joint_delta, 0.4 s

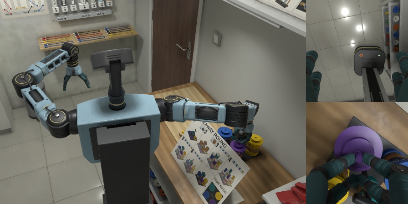R joints 70 130 -103 93 -77 62 93, 105 -666 135, 0 0 -100, 71 71 0, 6, tips 18 -8 131, 19 14 131, -19 5 130, -19 -5 130. L joints 105 38 -93 84 -79 97 -43, 524 181 329, 0 0 -100, 0 -100 0, 112, tips 19 66 131, 19 -66 131, -19 -66 131, -19 66 131. Torso joints 761. Base. Camera -824 67 1207, 77 -19 -61, -23 -97 2

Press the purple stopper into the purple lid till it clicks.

R517491482491491496501494t500524486i500463476m500470477r500530477 L501497500498500501501500 T499 B500500500
